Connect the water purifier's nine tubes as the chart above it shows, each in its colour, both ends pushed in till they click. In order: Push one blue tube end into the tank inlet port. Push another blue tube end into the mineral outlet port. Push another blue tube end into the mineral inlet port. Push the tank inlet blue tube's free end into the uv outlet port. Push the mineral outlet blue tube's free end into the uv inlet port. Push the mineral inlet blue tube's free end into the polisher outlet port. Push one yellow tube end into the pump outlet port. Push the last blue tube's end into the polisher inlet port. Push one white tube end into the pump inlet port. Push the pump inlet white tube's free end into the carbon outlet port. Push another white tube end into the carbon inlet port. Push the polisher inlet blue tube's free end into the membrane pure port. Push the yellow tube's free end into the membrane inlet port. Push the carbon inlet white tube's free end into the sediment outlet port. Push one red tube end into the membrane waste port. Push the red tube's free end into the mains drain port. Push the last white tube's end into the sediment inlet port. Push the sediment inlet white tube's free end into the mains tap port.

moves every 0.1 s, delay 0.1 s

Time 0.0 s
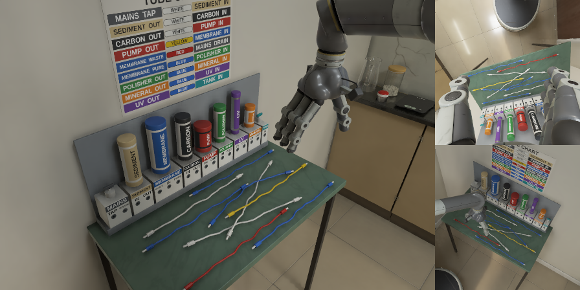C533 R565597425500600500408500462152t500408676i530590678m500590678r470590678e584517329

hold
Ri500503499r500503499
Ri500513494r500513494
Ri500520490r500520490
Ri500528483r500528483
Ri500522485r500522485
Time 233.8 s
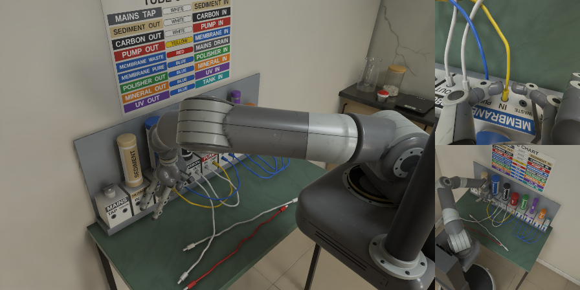C533 R464691473502598521435517426013t500481658i530622659m500517660r470625657e498569383

R501499499
R502498498i500503497
R503495495i500503497
R507486487500498500500i500503497
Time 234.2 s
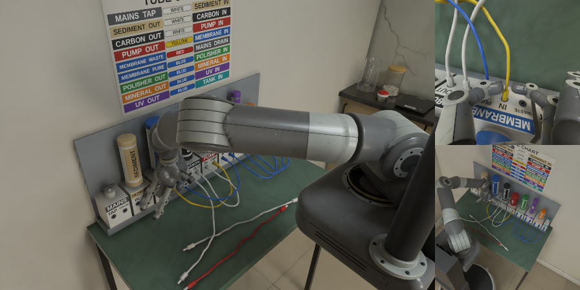C533 R465690472502598521435517426013t500481658i530620662m500517660r470625657e498569383

R511478477499495500500i500503497
R514479464498485500500i500506495
R514485454496475500500e515465473
R511493453495470500500i500508493e514470480
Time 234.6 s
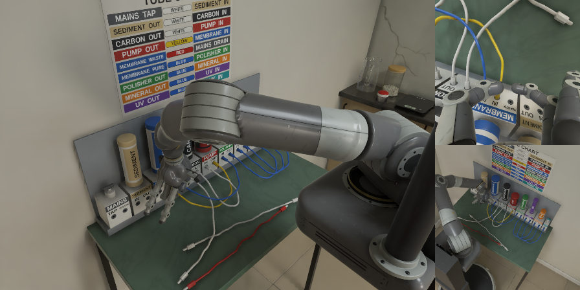C533 R470682460498598519448515416013t500481658i530620661m500517660r470625657e501558375

R508499456494469499500i500503497
R508502457495468498500
R507502457495468498500
R507502457495468497500
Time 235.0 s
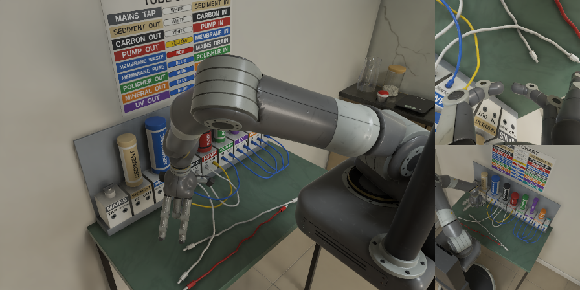C533 R473681440492599509494509401013t500481658i530624657m500517660r470625657e507547367

R507504458495468496500
R507505458496468496500e507496486
R508506457496468496500e507499483
R507506457497468495500
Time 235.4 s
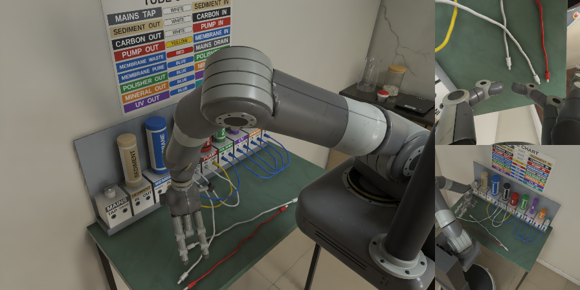C533 R476683421496600500542501409013t500481658i530624657m500517660r470625657e511542362

R507507459497469495500
R506506466498475496500
R504504475499481497500
R503502483499487498500
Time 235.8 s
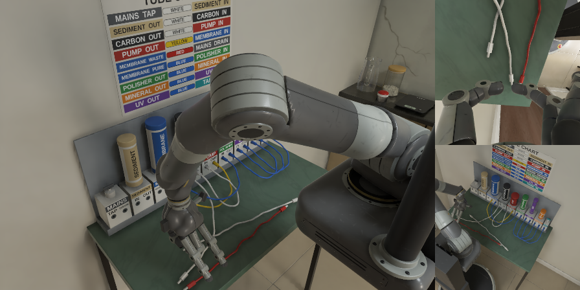C533 R479686404503600496576495435013t500481658i530624657m500517660r470625657e514542354

R501501490499492499500
R501501496
hold
R500500500
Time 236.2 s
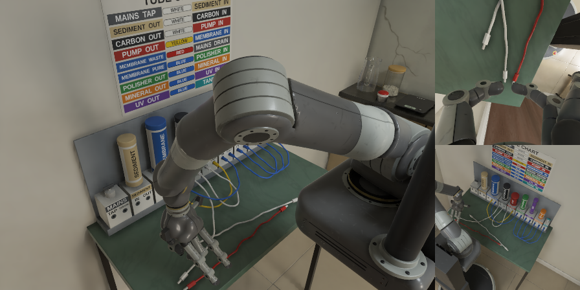C533 R480687400505600496583494444013t500481658i530624657m500517660r470625657e515542351

hold
hold
hold
R502509503500500499500
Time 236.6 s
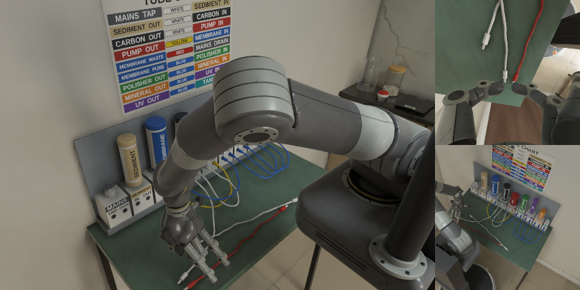C533 R480686400505600496582493444013t500481658i530624657m500517660r470625657e515542352

R503518505
R504526506
R504529506e488522503
R505530506e488524504
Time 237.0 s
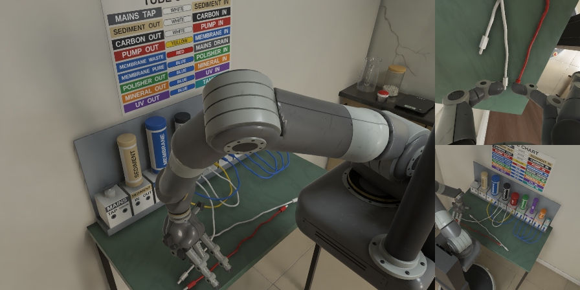C533 R482697403506600496582492444013t500481658i530624657m500517660r470625657e510551354

R503529504500499500500e489521506
R502523503
R501515501
R501508500
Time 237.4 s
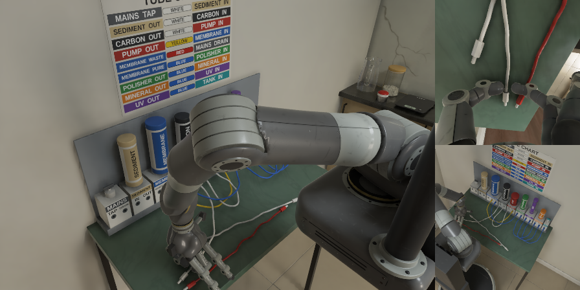C533 R482707404507600496583492444013t500481658i530624657m500517660r470625657e507557356

R501504500
R499502498t500502499i500499501m500497498r500499501
R498501497t500505498i500493506m500492496r500496504
R497500496t500509496m500485492r500493506
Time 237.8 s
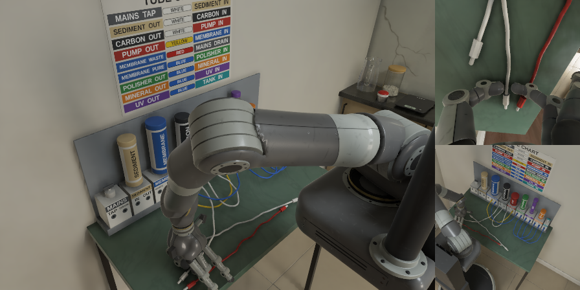C533 R482708403506600496583492444011t500482657i530624657m500516659r470624657e506559356

R498500497t500514493i500492506m500479488r500492507
R499500498t500513493i500492506m500482490r500492506
R499500499t500513493i500492506m500482490r500492506
R499499499t500514492i500492505m500481489r500492506
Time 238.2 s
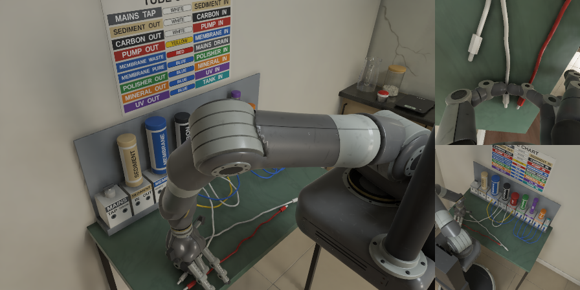C533 R481708402506600496583492444000t500486656i530614665m500509656r470615665e506559355

R500498499t500515491i500492505m500480488r500492505
R500495500t500515491i500492505
R500490500t500516491i500492505m500479487r500497502
R500480500t500516490i500492505r500495503
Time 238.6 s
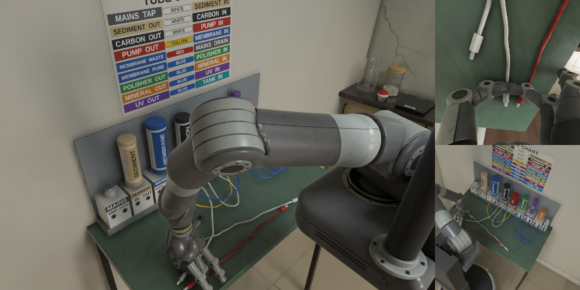C533 R481707402506600496583493444000t500487657i530605672m500509658r470606671e507558355

R501471500i500494503m500478486
R501471501t500516489m500477485r500498501
R500477500r500499500
R499487500t500517489i500498501r500499500
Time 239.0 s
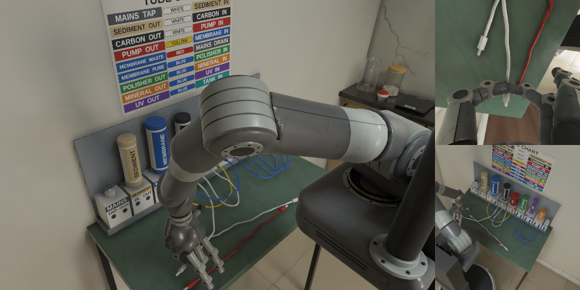C533 R481695402506600496583493444000t500488658i530597675m500509658r470603673e510550354

Ri500498501r500497501
Rr500496502
Rm500476484r500496502
Rt500517488i500499500r500496502
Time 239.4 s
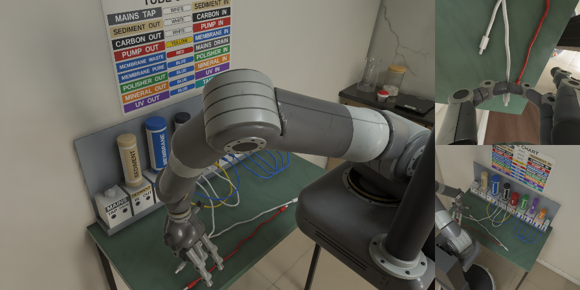C533 R481693402506600496583492444000t500488659i530596676m500509659r470599675e512547353

R499492504500506500500
R495481510500514501500r500498501
R492475517501522502500r500498500e504488505
R489475524502529502500e503490506
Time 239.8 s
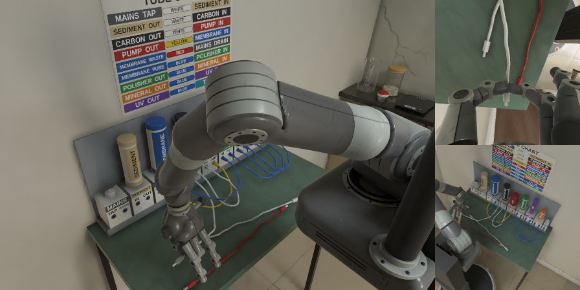C533 R479688405505600495574494433000t500488659i530595676m500509659r470596676e512545355

R486482526502532502500r500499500e499495509
R485489528503532503500e496500509
R485495529504532503500e494506506
R485499529505533503500
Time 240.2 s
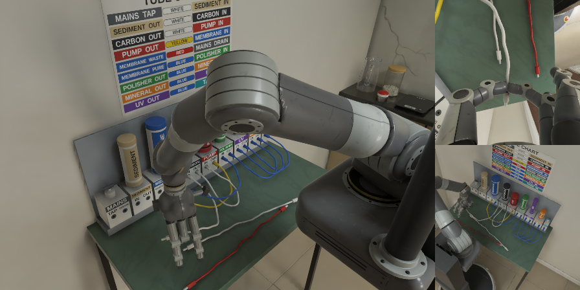C533 R473681417499600499534499406000t500488659i530595676m500509659r470595676e512542358

R486501529505533503500
R485501530506532502500
R485502530506532501500
R484503530506533500500
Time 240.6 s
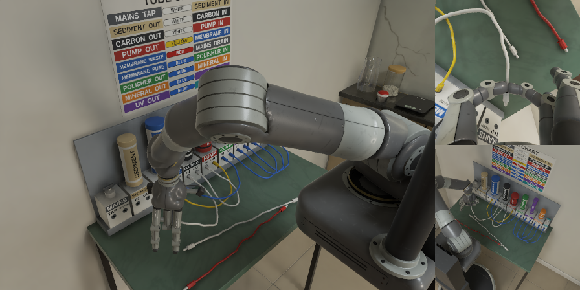C533 R467681430498600508484507402000t500488659i530595676m500509659r470594676e509548360

R481505533506533500500
R477510538506532499500
R477513536505526499500
R480515529503516499500
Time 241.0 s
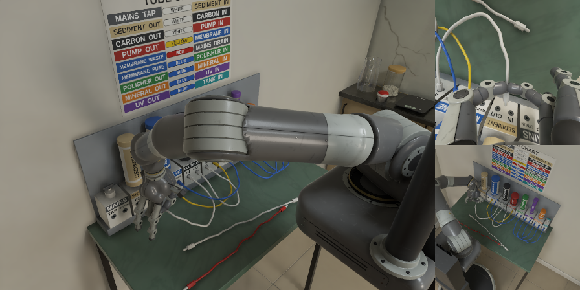C533 R457686447506598516437516424000t500488659i530595676m500509659r470594676e501565367

R485512519502508500500
R491508511
R495504506
hold
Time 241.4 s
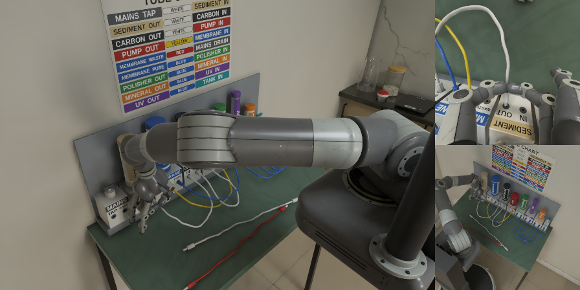C533 R452689453508598518431518430000t500488659i530595676m500508659r470594676e499571373

R500501500500500501500
hold
R501499500
hold
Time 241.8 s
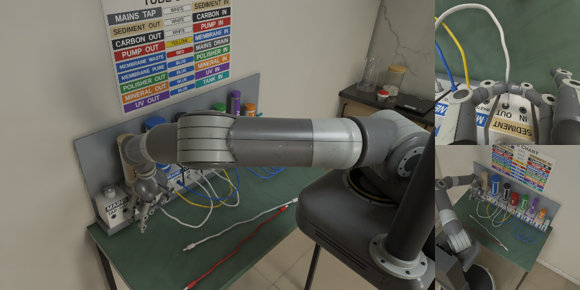C533 R452690453507598518431517429000t500488659i530595676m500509659r470594676e498572373

hold
R500500500
R498502503
R497503505
